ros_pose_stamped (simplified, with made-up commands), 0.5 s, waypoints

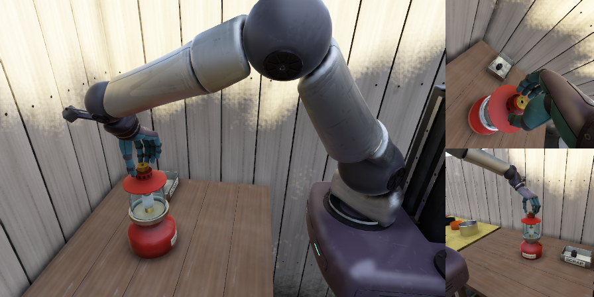R 582 -98 1094, 0 -1 -100, -2 -100 1, 47, tips 15 16 124, 21 77 126, 4 78 125, -13 78 122, -27 80 109. Base. Camera 312 483 1457, 8 -88 -46, -100 -9 1
pose: {position: {x: 0.5823, y: -0.0984, z: 1.0939}, orientation: {x: 1.000, y: -0.010, z: 0.001, w: 0.003}}
gripper: {position: 0.0467}
thumb: {thumb_x: 0.0150, thumb_y: 0.0158, thumb_z: 0.1242}
index: {index_x: 0.0207, index_y: 0.0773, index_z: 0.1255}
middle: {middle_x: 0.0042, middle_y: 0.0777, middle_z: 0.1253}
ring: {ring_x: -0.0125, ring_y: 0.0775, ring_z: 0.1217}
little: {little_x: -0.0275, little_y: 0.0798, little_z: 0.1090}
base: {forward: 0.0000, left: 0.0000, turn_left: 0.000}

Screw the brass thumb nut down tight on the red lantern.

pose: {position: {x: 0.5831, y: -0.0983, z: 1.1155}, orientation: {x: 1.000, y: -0.006, z: 0.000, w: 0.003}}
gripper: {position: 0.0464}
thumb: {thumb_x: 0.0151, thumb_y: 0.0155, thumb_z: 0.1242}
index: {index_x: 0.0205, index_y: 0.0771, index_z: 0.1255}
middle: {middle_x: 0.0043, middle_y: 0.0778, middle_z: 0.1253}
ring: {ring_x: -0.0123, ring_y: 0.0768, ring_z: 0.1214}
little: {little_x: -0.0276, little_y: 0.0795, little_z: 0.1093}
base: {forward: 0.0000, left: -0.0001, turn_left: 0.000}
